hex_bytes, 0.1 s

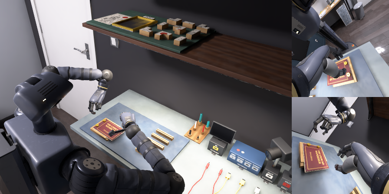R -101 862 967, -14 84 53, -22 -54 81, 30, tips 15 24 124, 24 69 126, 6 69 125, -10 40 66, -22 39 59. L -280 862 1089, 0 100 0, 51 0 86, 40, tips 15 -19 124, 24 -75 125, 6 -74 125, -10 -40 66, -21 -39 60. Base. Camera 1002, 2 57 82, 100 -3 0

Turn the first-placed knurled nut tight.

7FC7FF7FB800800800AFA80080080080080080080080080080080080080080080084A7CC79E7FA800720955800800800800800800800800800800800800800800800800800800
